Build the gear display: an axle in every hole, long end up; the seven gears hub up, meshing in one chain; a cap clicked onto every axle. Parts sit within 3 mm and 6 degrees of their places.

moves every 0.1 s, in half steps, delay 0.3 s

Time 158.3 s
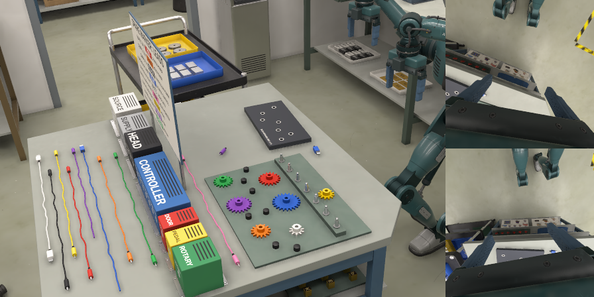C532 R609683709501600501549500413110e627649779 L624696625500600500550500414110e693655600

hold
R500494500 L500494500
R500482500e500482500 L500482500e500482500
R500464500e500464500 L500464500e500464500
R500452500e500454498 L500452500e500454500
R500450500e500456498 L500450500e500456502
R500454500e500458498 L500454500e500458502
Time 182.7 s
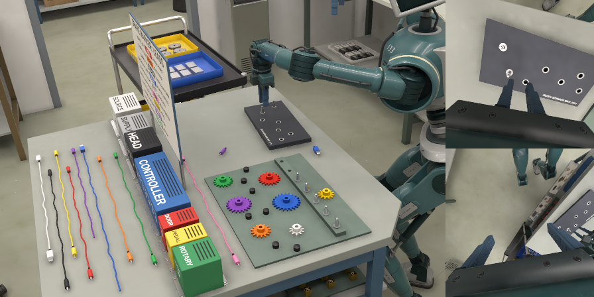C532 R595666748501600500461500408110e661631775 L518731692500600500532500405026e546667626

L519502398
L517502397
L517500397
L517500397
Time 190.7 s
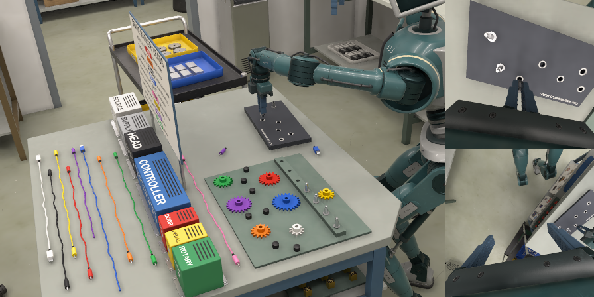C532 R595665747501600500461500408110e661631775 L516737689500600500532500405009e545669621

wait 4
L500506500
L498512500
L498516500
L500516500
L502516500
L500516500
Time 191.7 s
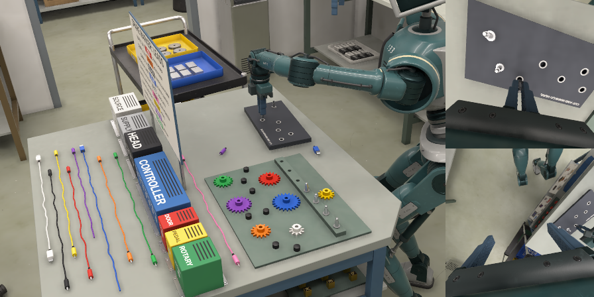C532 R595665747501600500461500408110e661631775 L515738688500600500532500405009e545669621

L500516500
L500512500
L500506500
L500502500
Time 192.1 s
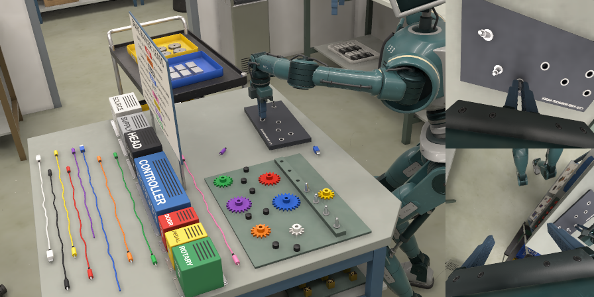C532 R595665747501600500461500408110e661631775 L515742688500600500532500405009e545671622

Le502494500
hold
hold
L500500500500500500513
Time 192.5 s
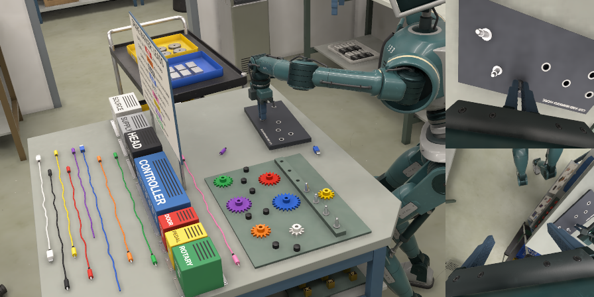C532 R595665747501600500461500408110e661631775 L515743688500600500532500405009e545672622

hold
hold
hold
hold
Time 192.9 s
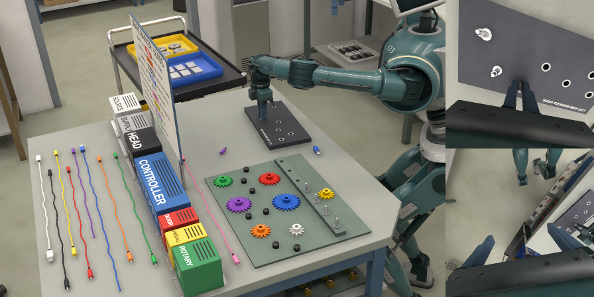C532 R595665747501600500461500408110e661631775 L515743688500600500532500405012e545671622

hold
L500482500500500500504
L500464498
L503448486
L508446467
L511458439e506468434
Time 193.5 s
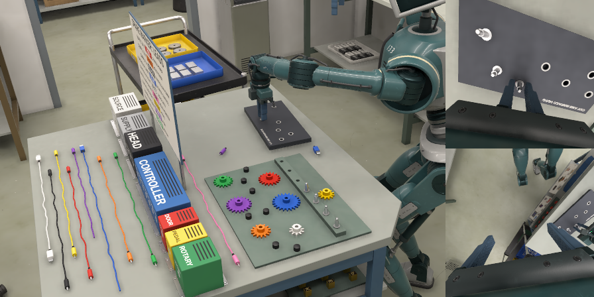C532 R595665747501600500461500408110e661631775 L515742688500600500532500405024e545671622

L517476416e509476414
L522490402e514486400
L523498399e519496398
L523500397e525500399
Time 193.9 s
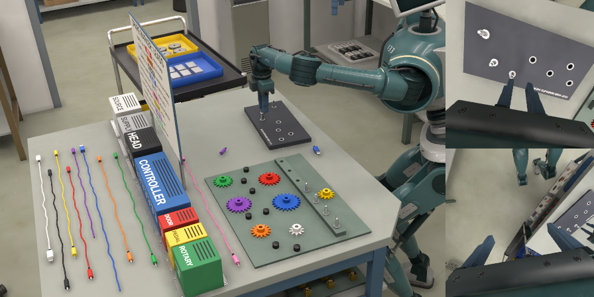C532 R595665748501600500461500408110e661631775 L517731681499600500531500405026e546665613

L523500397e530508402
L523500397e538510404
L521500396
L521500396
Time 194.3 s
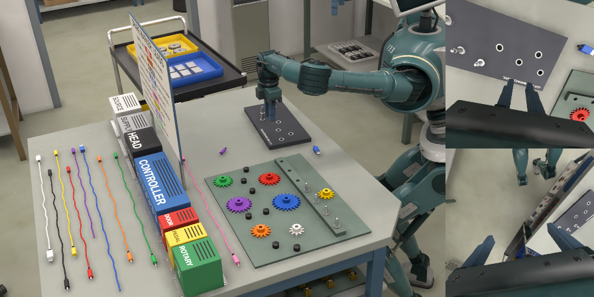C532 R595665747501600500461500408110e661631775 L522730660499600500532501405026e550663591

L523500399
L523502397
L523502397
L521500396
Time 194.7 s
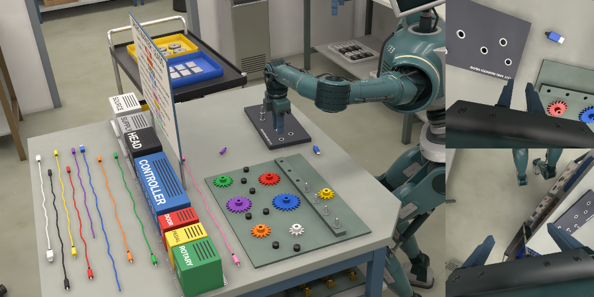C532 R595665747501600500461500408110e661631775 L527730637499600501532501405026e559667570

L521500396
L521500398
L521500396
L521498396
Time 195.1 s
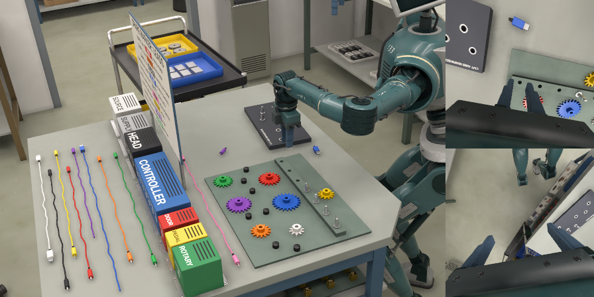C532 R595665747501600500461500408110e661631775 L532730615500600501532501405026e574676553

L521500398e572558474
L519502408e562552482
L515506421
L511510439
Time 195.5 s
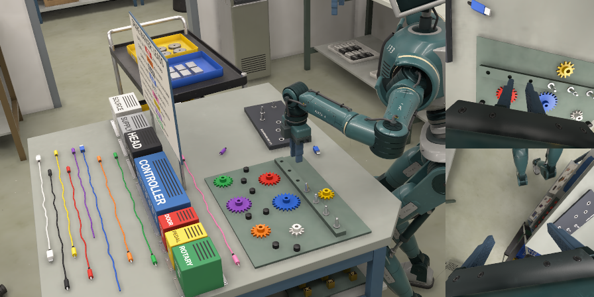C532 R595665747501600500461500408110e661631775 L537730593500600501532501405026e591687542

L506512458e531506493
L504514474e517498496
L503512488e509498498
hold
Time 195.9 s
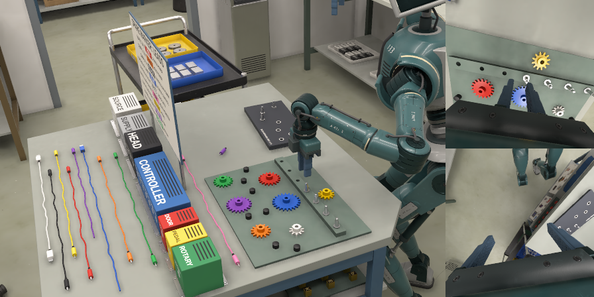C532 R595665747501600500461500408110e661631775 L541731576500600501532501405026e603696539

hold
hold
hold
hold
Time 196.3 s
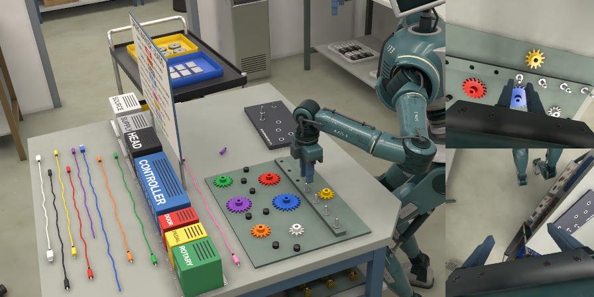C532 R595665747501600500461500408110e661631775 L541734572500600500532500405026e606696539

L500508500
L500518500
L500528500
L500532500
L500528500
L500522500
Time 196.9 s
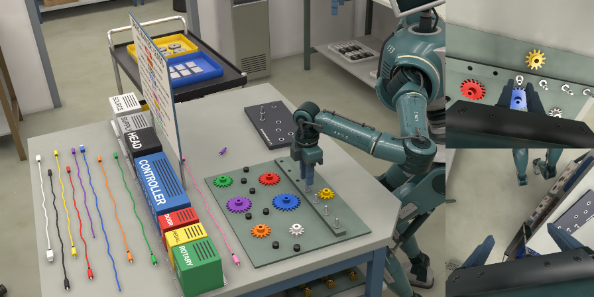C532 R595665747501600500461500408110e661631775 L541736572500600500532500405026e606696539

L500514500
L500508500
L500504500
hold
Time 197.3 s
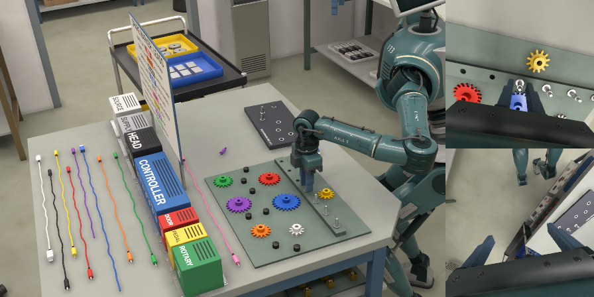C532 R595665747501600500461500408110e661631775 L541742572500600500532500405026e607696538

hold
L500500500500500500474
hold
hold
hold
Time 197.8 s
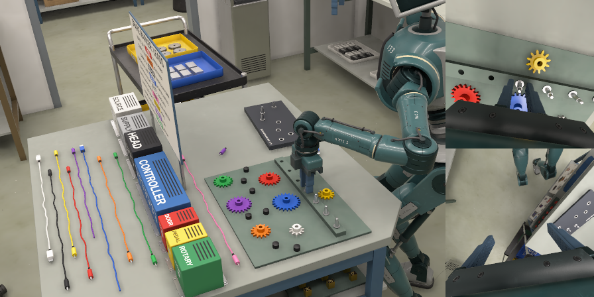C532 R595665747501600500461500408110e661631775 L541743572500600500532500405026e607696538

hold
hold
hold
hold
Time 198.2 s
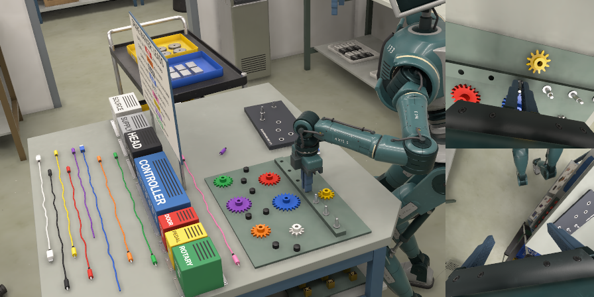C532 R595665747501600500461500408110e661631775 L541743572500600500532500405009e607696538

L500480500
L501460504
L498444516
L496440534
L493450562
L491466588
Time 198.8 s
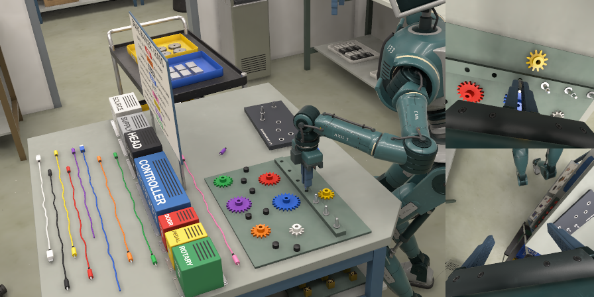C532 R595665747501600500461500408110e661631775 L541737573500600500532500405009e607696538

L491484603
L490496609
L489500613
L489500613e423446545
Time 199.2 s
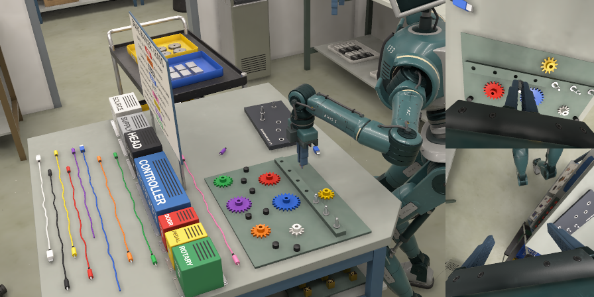C532 R595665747501600500461500408110e661631775 L540728585500600500532500405009e597690540

L489502613
L487500610
L489502611
L487500612
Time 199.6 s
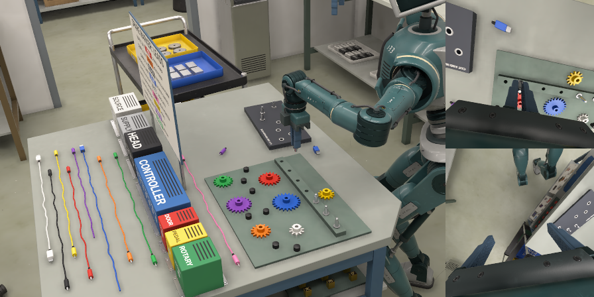C532 R595665747501600500461500408110e661631775 L537727612500600499532499405009e580679548

L487500612
L487500612e442468595
L487500612e449472599
L487500612e456480603
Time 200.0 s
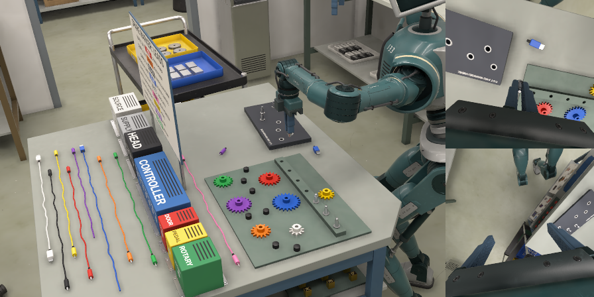C532 R595665747501600500461500408110e661631775 L535727636500600499532499405009e563669565

L487502612e464484604
L485504610
L486514598
L489526580
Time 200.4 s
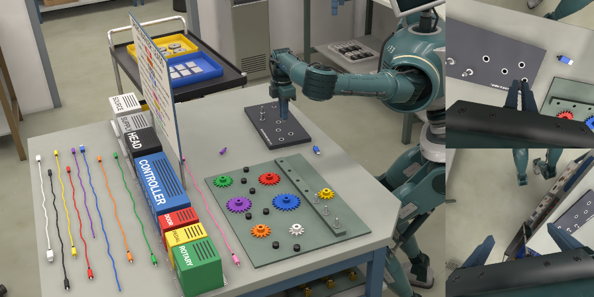C532 R595666747501600500461500408110e661631775 L532727661500600499532499405009e552663586

L492534551
L493536527
L498528510
L500518502
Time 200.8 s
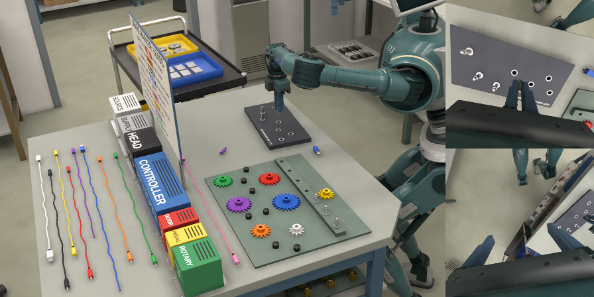C532 R595665748501600500461500408110e661631775 L530731680500600499532499405009e547664607

hold
L498502500
hold
hold
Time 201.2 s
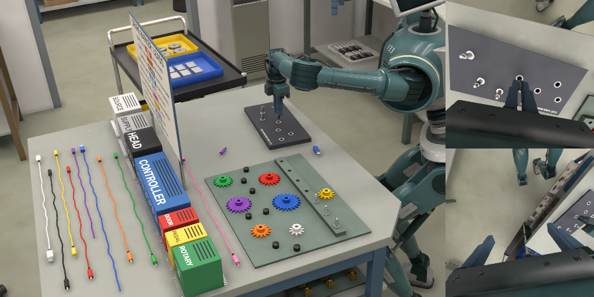C532 R595665747501600500461500408110e661631775 L530737682500600500532500405009e545667611

hold
L500506500
L500514502
L500518502
L500516500
L500514498
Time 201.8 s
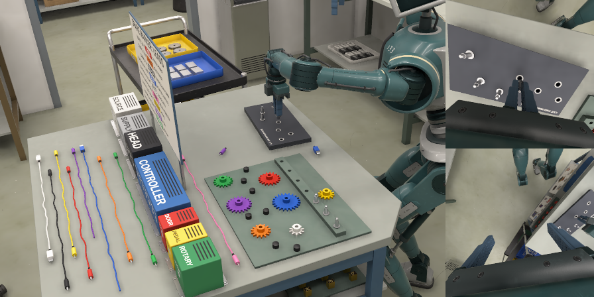C532 R595665747501600500461500408110e661631775 L529737682500600500532500405009e545668611

L500514498
L500516500e500502502
L498516500e500502502
L500506502e500502502
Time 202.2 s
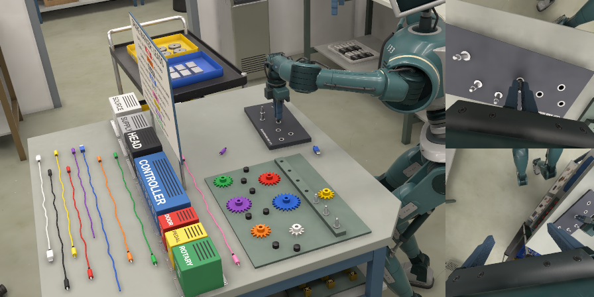C532 R595665747501600500461500408110e661631775 L530740682500600500532500405009e545669611

hold
hold
hold
L498500500500500500513
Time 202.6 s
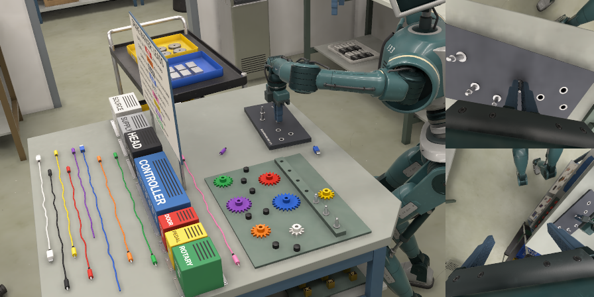C532 R595665747501600500461500408110e661631775 L530743682500600500532500405009e545670612

hold
hold
hold
hold
hold
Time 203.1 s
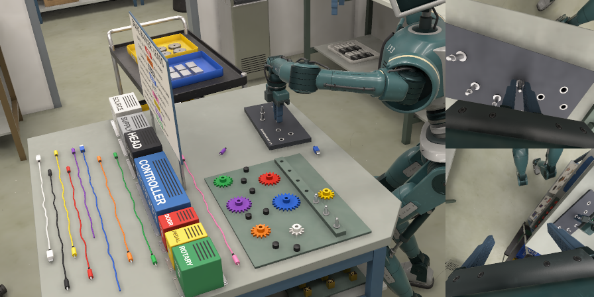C532 R595665747501600500461500408110e661631775 L529743682500600500532500405016e545670612

L502482500500500500504
L500462498
L502448484
L505446462e510470457
L508458434e515474432
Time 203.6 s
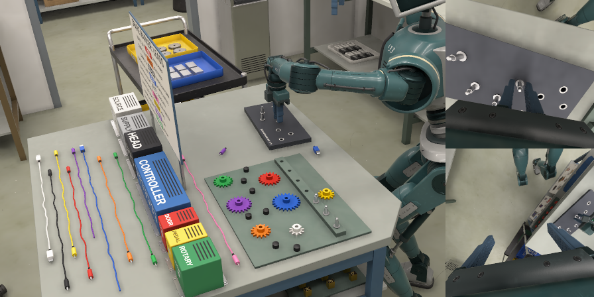C532 R594665747501600500461500408110e661631775 L529742682500600500532500405026e545669611

L512476410e520488410
L515490397e527498399
L514496392
L515500390
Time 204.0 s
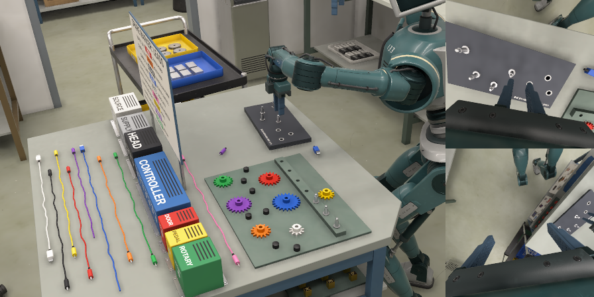C532 R595665748501600500461500408110e661631775 L530732677499600500532500405026e547664602

L515502390
L515500390
L513500390
L515500390
